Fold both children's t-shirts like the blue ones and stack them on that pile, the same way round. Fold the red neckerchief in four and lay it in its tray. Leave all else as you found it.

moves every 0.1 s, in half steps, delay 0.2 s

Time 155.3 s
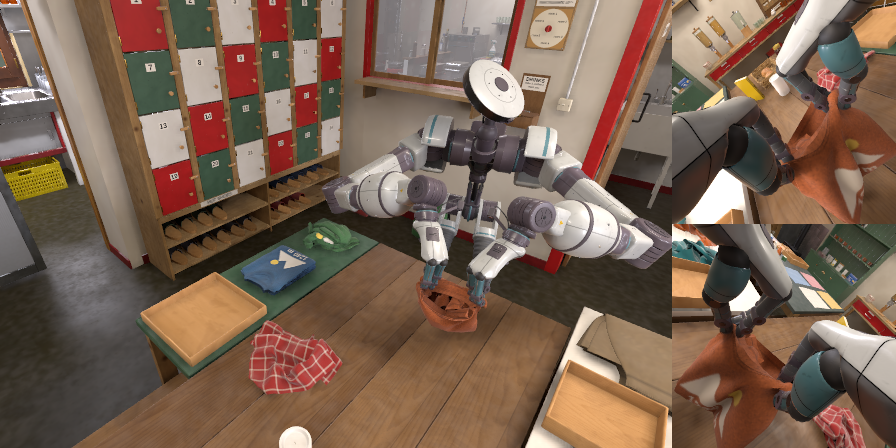C530 R571665453499600496495496400004t520538653i527563655m505560654e509657567 L599666438498600497579504561000t521459653i529440654m506442653e727649477

R511472520 L511468520
R506482511 L508480512
R500490504
hold
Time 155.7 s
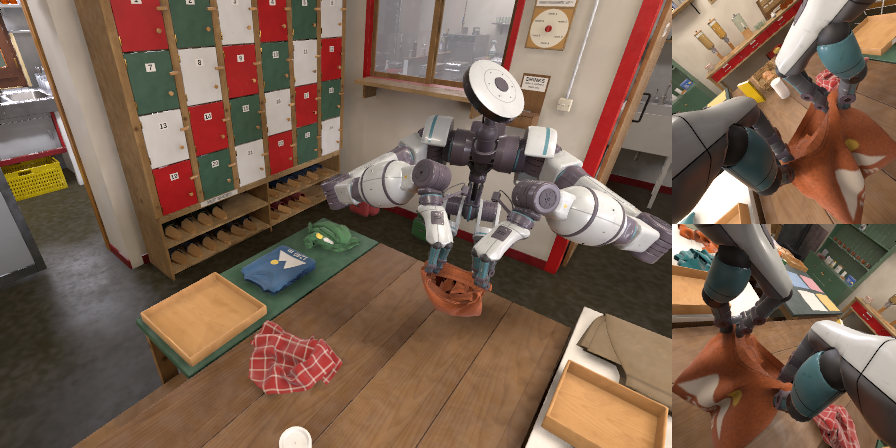C530 R574657458499600497495496400004t520538653i527563655m505560654e508654566 L601658444498600497579503561000t521459653i529440654m506442653e729645477

hold
hold
hold
B500500495
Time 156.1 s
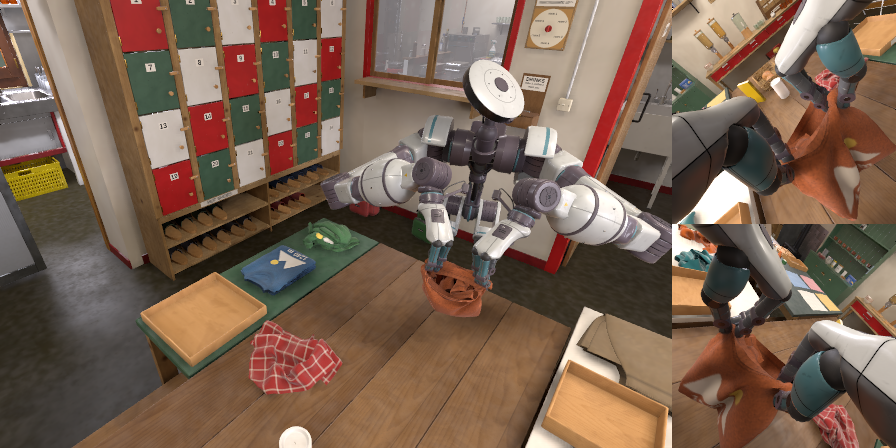C530 R574657459499600497495497400004t520538653i527563655m505560654e508653566 L602657444498600497579503561000t521459653i529440654m506442653e729644477

B500500484
B500500470
B500500457
B500500445
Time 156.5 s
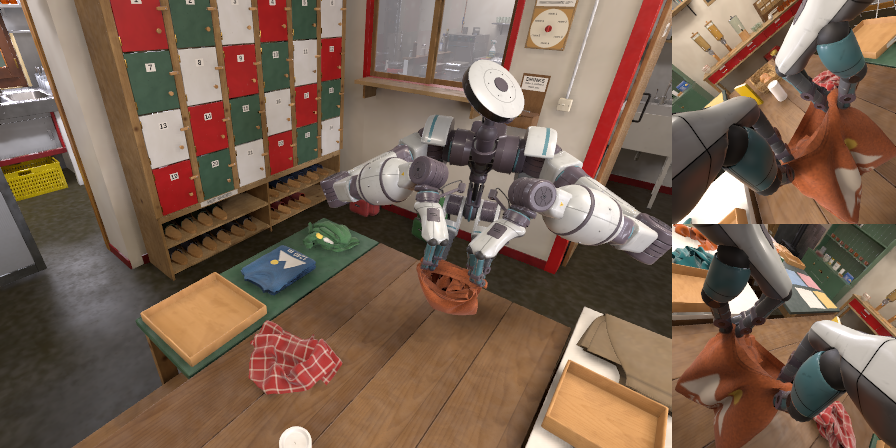C530 R569657461498600497492497400004t520538653i527563655m505560654e507653569 L597657445498600497581503559000t521459653i529439654m506442653e727644476

B500500436
R499500502t504523493 L502498501 B500500429
L502498501 B500500425
B500500423
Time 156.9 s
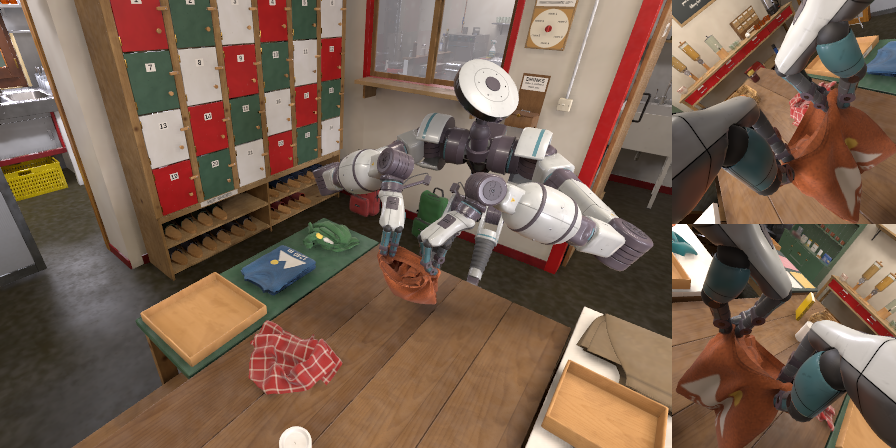C530 R541657479498600497476497403003t520538653i527563655m505560654e499653593 L566657459498600498590503544000t521459653i529439654m506442653e702644468

B500500423
B500500426
B500500433
B500500441
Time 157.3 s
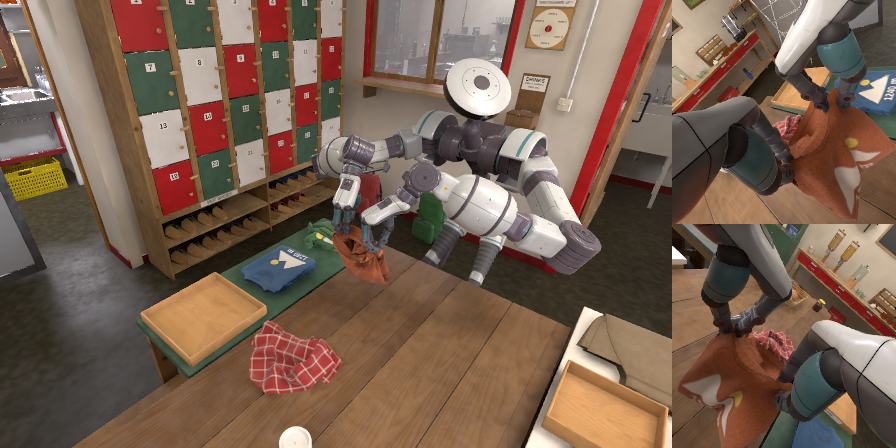C530 R510657510498600498455497411003t519538653i527563655m505561654e494653630 L529657485498600498597503523000t522459653i529439654m506442653e664644463

B500500451
B500500463
B500500477
hold
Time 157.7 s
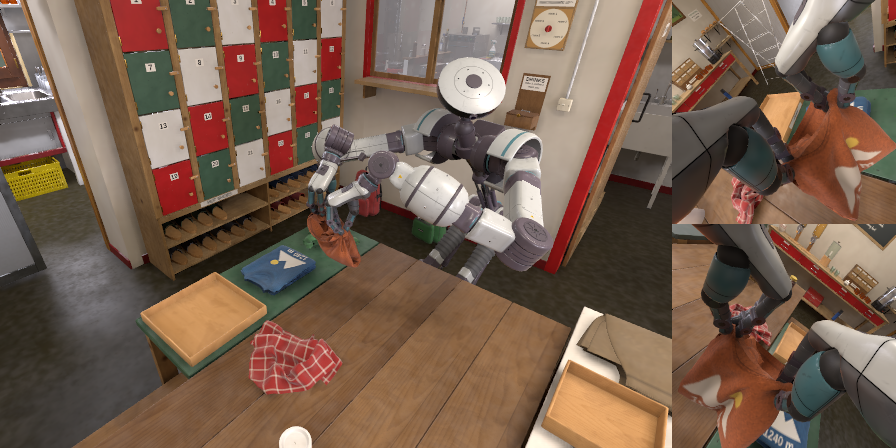C530 R492657537497600498441497419003t519538653i527562655m505561654e496653660 L507657509497600498600503507000t522459653i529439654m506442653e634644465

hold
hold
hold
hold
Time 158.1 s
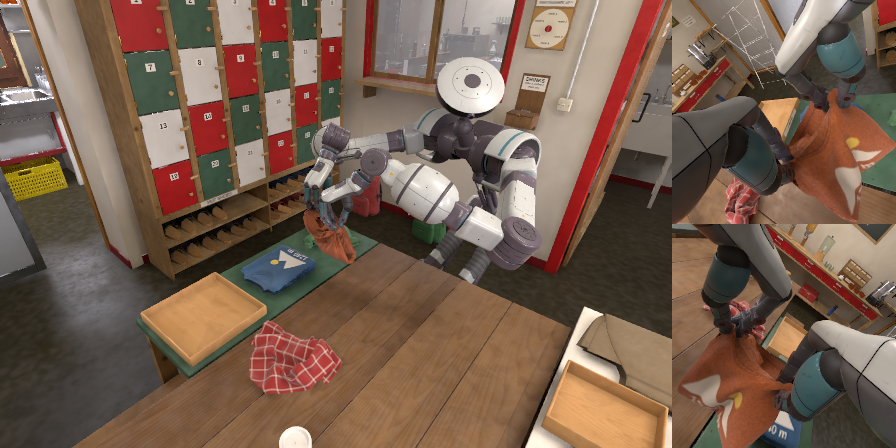C530 R489657541497600498439497421003t519538653i527562655m505561654e498653667 L504657513497600498600503504000t522459653i529439654m506443653e627644466

hold
hold
hold
hold
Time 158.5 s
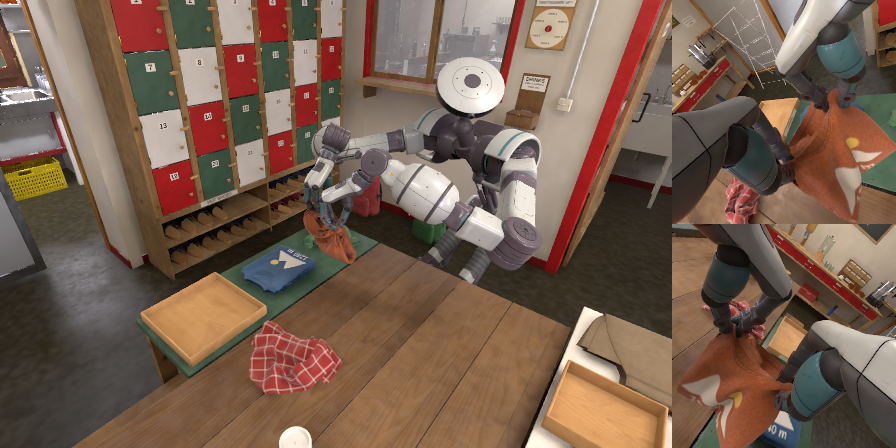C530 R489657541497600498439497421003t519538653i527562655m505561654e498653667 L504657513497600498600503504000t522459653i529439654m506443653e627644466

R495500502500498500500 L496500505500498500500
R488500508500496500500 L492500509500496500500
R478500517500494500500 L483500519500494500500
R467500521500490500500 L478500525500490500500
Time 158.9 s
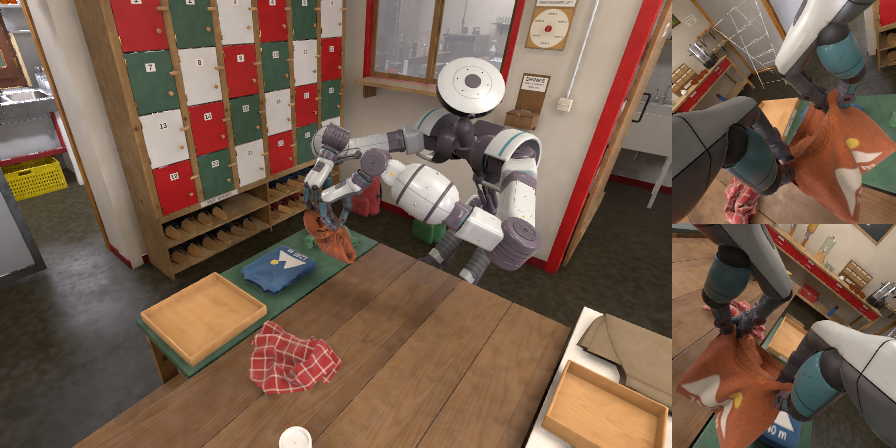C530 R489657541497600498440497420003t519538653i527562655m505561654e498653667 L503657514497600499600503505000t522459653i529439654m506443653e627644467

R458500526500486500500 L472500534500488500500
R454500530500486500500 L468498539498486499500
R452500531498486499500 L466498540498484499500
R452500531498484499500 L466500540500484500500
